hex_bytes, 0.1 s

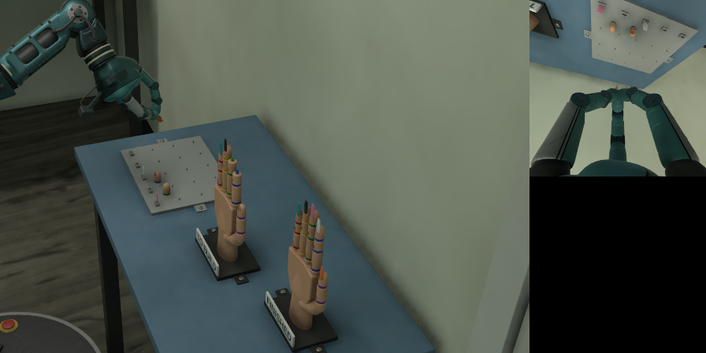R -188 889 1456, 54 80 27, -22 -17 96, 0, tips 0 -8 151, 6 3 151, -5 3 151. Base. Camera 1088, 3 58 81, 100 -5 0

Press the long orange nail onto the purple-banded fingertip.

76E7A77C17D774BA4E989800800800800800800800800800800800800
